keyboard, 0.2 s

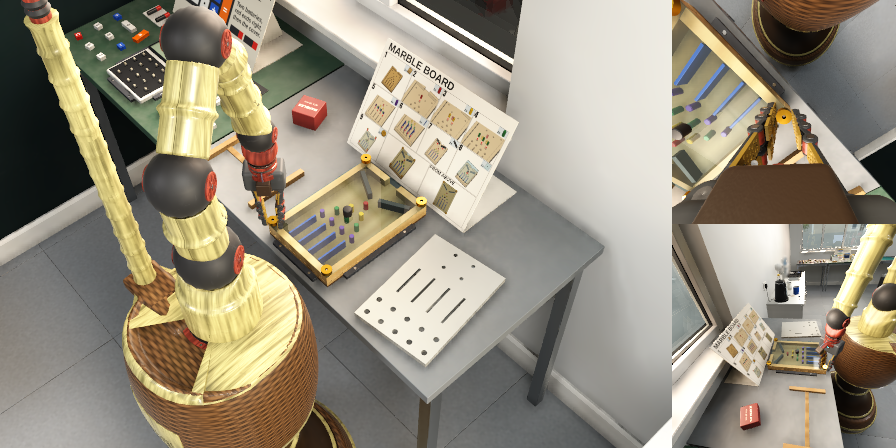R -226 1435 1215, 0 100 1, -100 0 0, 23. Camera 1499, -4 77 64, 100 5 0

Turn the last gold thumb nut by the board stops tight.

> a1 f1 x6
